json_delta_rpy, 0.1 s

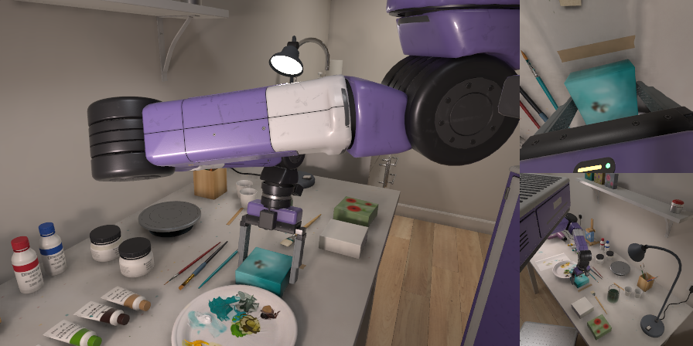R 426 -267 24, 17 18 -97, -73 68 0, 110. Camera 641 320 481, -30 -89 -35, -95 31 1

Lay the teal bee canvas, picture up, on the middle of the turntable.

{"arm": {"position": {"x": 0.0, "y": 0.4, "z": -0.2}, "grip": 0.64}}
